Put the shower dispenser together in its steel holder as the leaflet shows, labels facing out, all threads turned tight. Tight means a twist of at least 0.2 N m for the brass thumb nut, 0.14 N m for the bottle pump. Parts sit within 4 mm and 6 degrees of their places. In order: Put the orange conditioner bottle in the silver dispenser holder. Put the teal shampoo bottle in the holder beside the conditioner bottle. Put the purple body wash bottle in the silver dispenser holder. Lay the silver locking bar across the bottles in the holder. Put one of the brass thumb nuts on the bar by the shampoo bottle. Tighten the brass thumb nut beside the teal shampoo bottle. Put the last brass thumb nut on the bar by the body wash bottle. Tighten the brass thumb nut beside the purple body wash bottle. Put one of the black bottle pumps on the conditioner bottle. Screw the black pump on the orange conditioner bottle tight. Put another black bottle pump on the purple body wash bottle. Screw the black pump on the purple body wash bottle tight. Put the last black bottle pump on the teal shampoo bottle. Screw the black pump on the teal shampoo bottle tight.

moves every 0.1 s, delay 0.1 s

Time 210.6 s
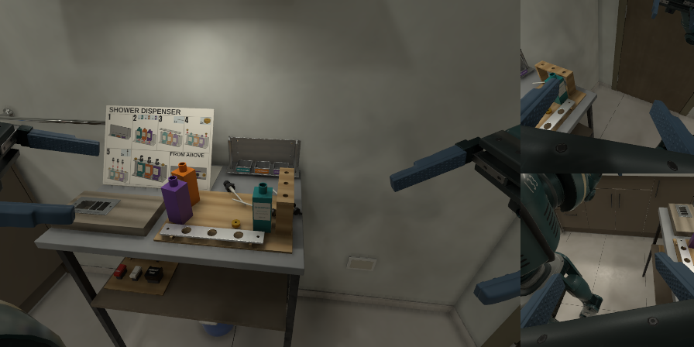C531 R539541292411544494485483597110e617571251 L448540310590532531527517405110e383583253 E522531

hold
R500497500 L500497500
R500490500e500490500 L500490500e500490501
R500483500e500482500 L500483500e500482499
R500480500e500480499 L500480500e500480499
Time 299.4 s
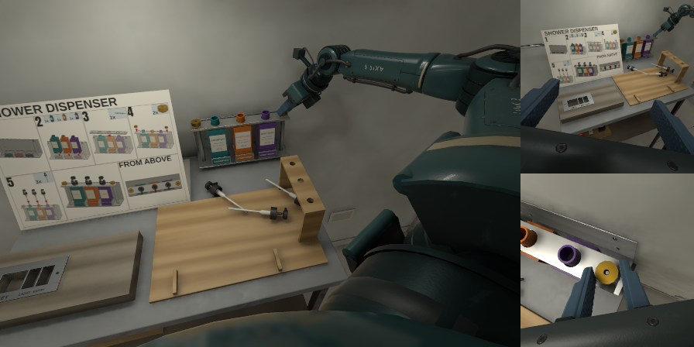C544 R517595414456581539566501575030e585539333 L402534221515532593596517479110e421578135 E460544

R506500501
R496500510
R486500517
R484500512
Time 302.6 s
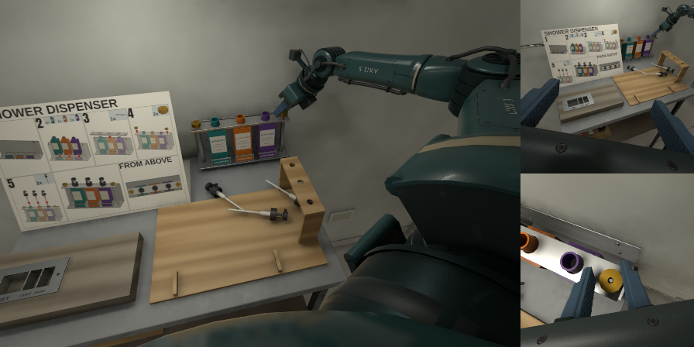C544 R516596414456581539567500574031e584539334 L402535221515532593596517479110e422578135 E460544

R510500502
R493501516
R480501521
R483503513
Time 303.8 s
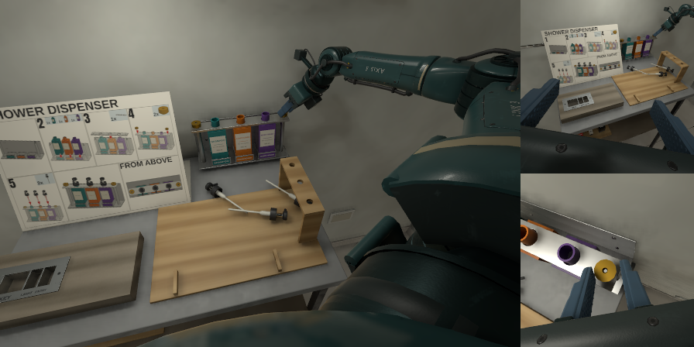C544 R516595416455581538566501575031e585540333 L402535221515532594596517479110e422579136 E460544

R490501500
R505500486
R517498481
R512499489
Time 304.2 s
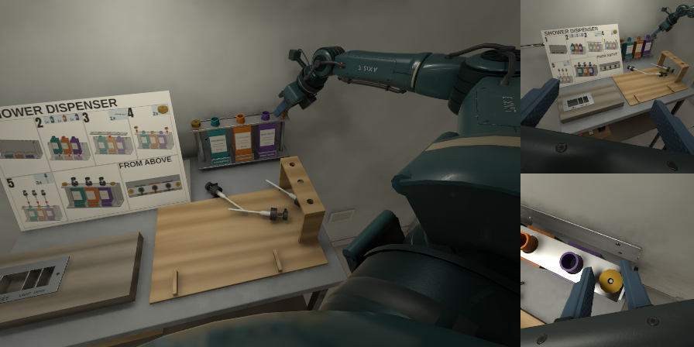C544 R516596414456581539567501575031e583538334 L402535221515532593596517479110e422578135 E460544

R503499501
R499500504
hold
hold
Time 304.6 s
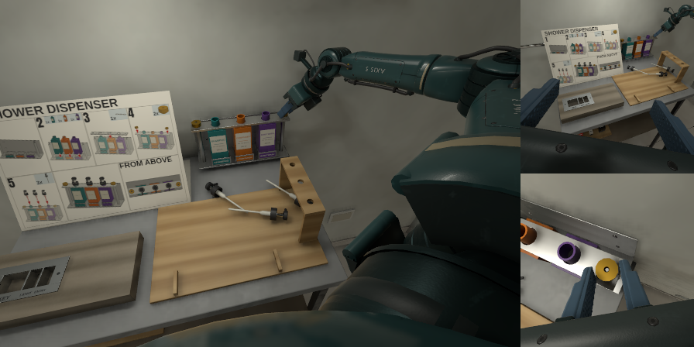C544 R517596414456581538566501575030e586539332 L402535221515532593596517479110e422578135 E460544

hold
R503499501
R505499503
R496499511
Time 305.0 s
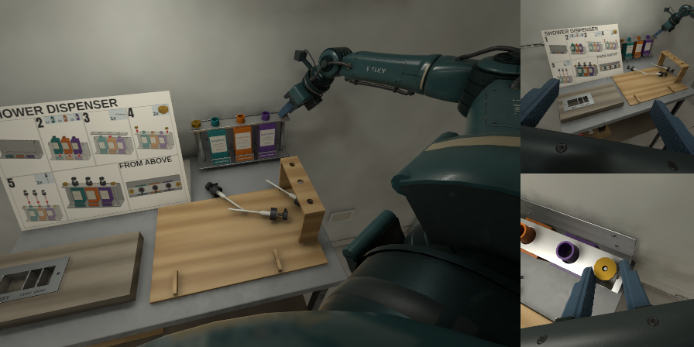C544 R518596414456581538566501575031e586539332 L402535221515532593596517479110e422578136 E460544

R486499517
R485499512
R492500499
R506500485
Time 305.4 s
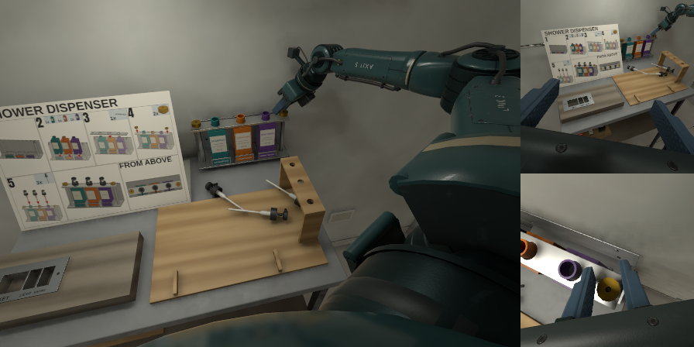C544 R513596417456581538566501575030e581539335 L402535221515532593596517479110e422578135 E460544

R519499479
R519500487500500500500
R510500501
R493500516
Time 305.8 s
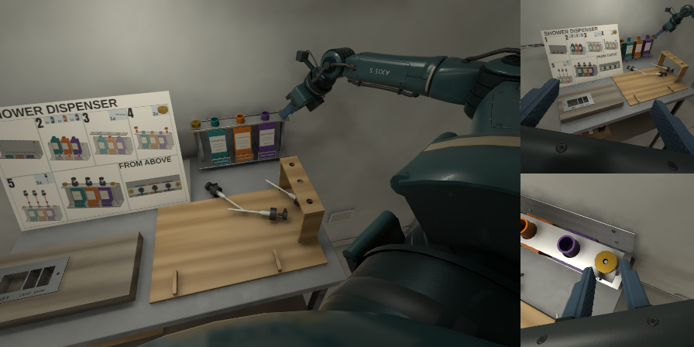C544 R519595412456581539567500575030e588539331 L402535221515532594596517479110e421578136 E460544

R480501521
R482503514
R491503499
R507500485
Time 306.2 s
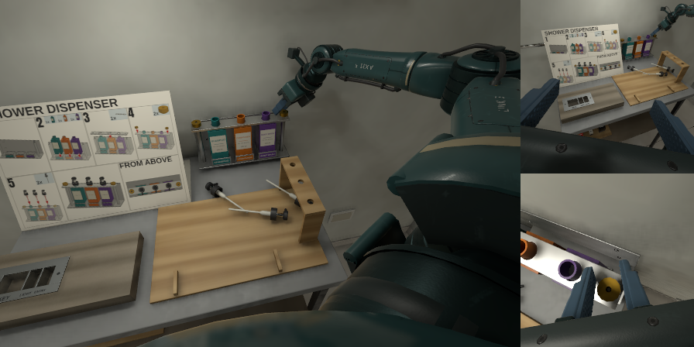C544 R513596417456581538566501575030e581539335 L402535221515532593596517479110e422578135 E460544

R520498480
R519499487
R509499502
R493500516
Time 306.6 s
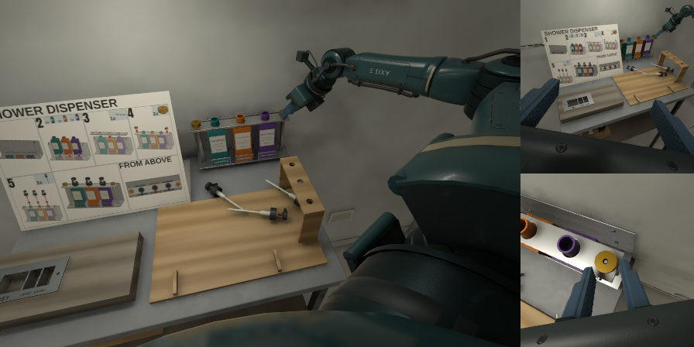C544 R519595412456581539567500575030e588539331 L402535221515532594596517479110e422578136 E460544

R480501521e475496517 Le499500500
R482503514
R491501500
R507500484
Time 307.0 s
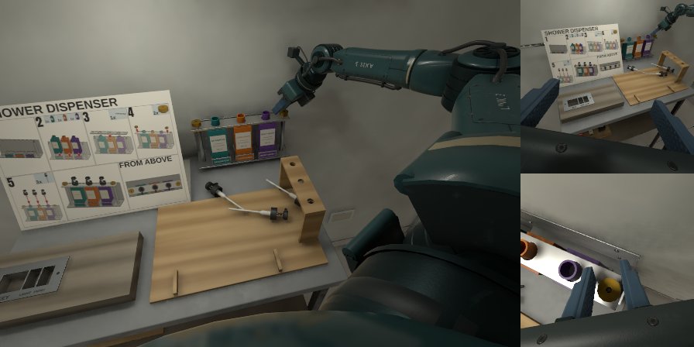C544 R513595417456581538566501575030e581538335 L402535221515532593596517479110e422578135 E460544

R520499479
R519500488
R509499502
R493500515
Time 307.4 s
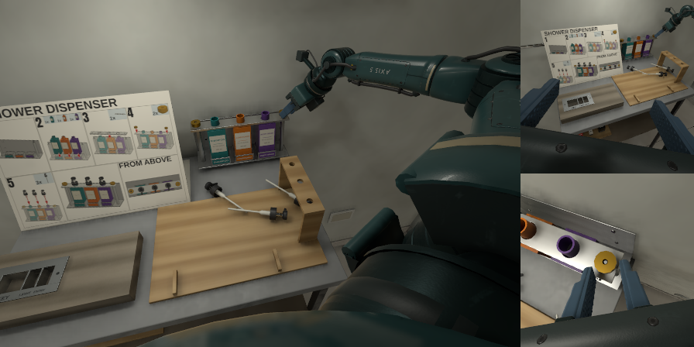C544 R519595413456581539567500575030e588539331 L402534221515532593596517479110e421578136 E460544

R480501521
R482502514
R491502499
R507500485
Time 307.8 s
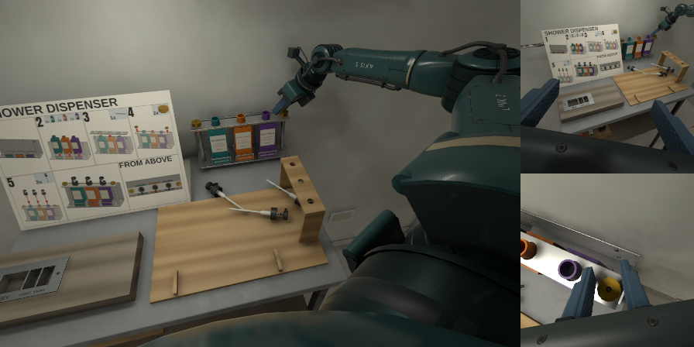C544 R513596417456581538566501575030e581538335 L402535221515532593596517479110e422578135 E460544

R519499480
R519500487
R509500502
R493500516
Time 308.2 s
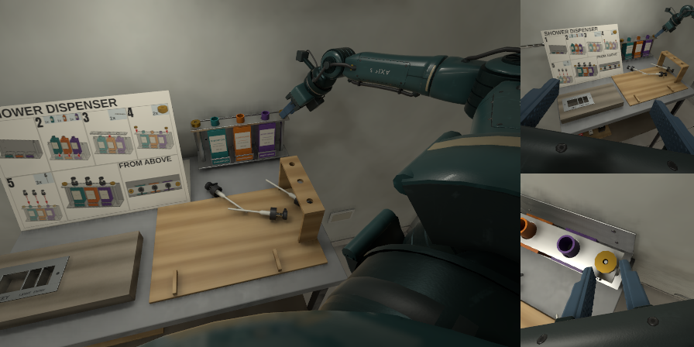C544 R519595412456581539567500575030e588539331 L402534221515532593596517479110e421578136 E460544

R480501521
R482502514
R491502499
R507499484
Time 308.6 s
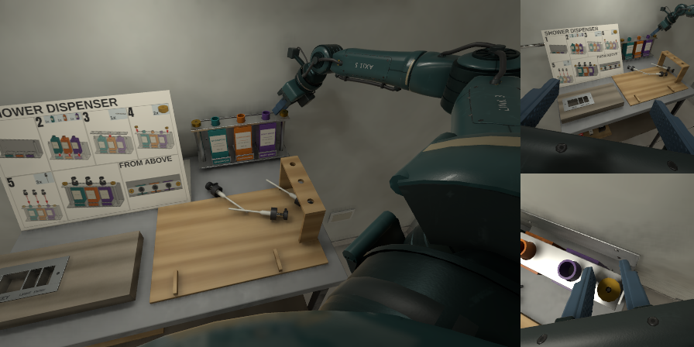C544 R513596417456581538566501575030e581539335 L402535221515532593596517479110e422578135 E460544

R520498479
R519500488
R509500502
R493500516
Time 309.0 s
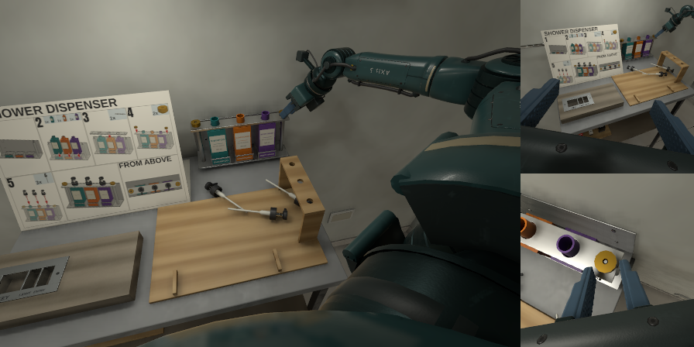C544 R519595412456581539567500575030e588539331 L402534221515532593596517479110e421578136 E460544

R480500521e475495517 Le499500500
R478503516
R487504503
R507501485
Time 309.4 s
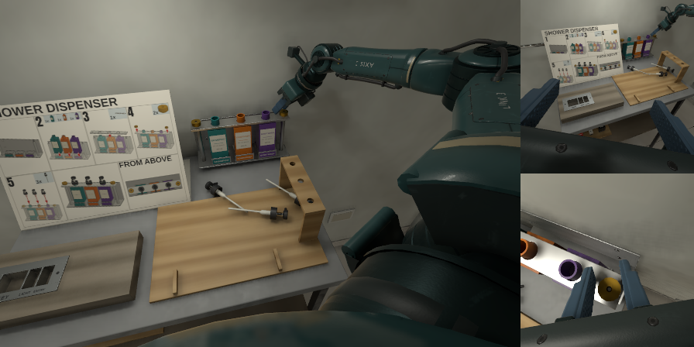C544 R513595417456581538566501575030e581537335 L402534220515532593596517479110e422578135 E460544

R521498478
R522501485
R511499501
R493500516
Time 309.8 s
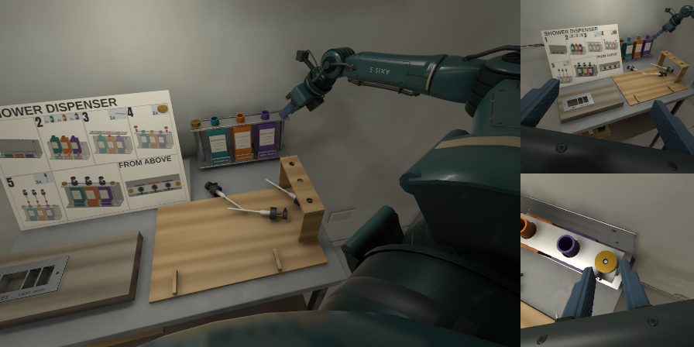C544 R519595413456581539567500575030e587538331 L402534221515532594596517479110e421578136 E460544

R479501521
R478503516
R486507505
R505501488
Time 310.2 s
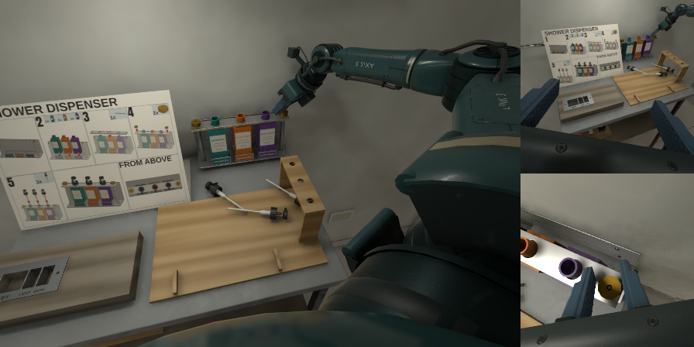C544 R513596417456581538566501575030e581538335 L402534220515532593596517479110e422578135 E460544

R518496480
R515500487
R504500500
R500500505
